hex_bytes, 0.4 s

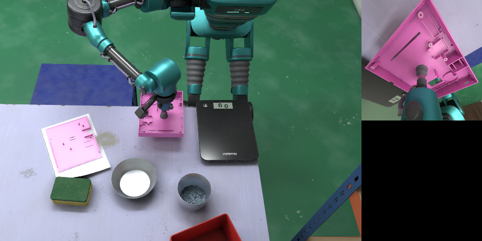R -12 885 649, 0 100 0, -89 0 45, 0. Camera 1672, 4 81 58, 100 -4 0

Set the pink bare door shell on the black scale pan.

7EA7C67CD800800800FFF
